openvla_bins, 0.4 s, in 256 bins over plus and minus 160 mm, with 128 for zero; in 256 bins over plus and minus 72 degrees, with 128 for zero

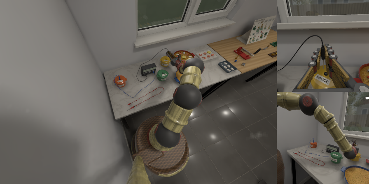R 335 -436 1071, -40 -78 48, 92 -36 18, 10. Camera 888, 0 -50 -87

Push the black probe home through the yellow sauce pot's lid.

134 130 131 128 127 129 1
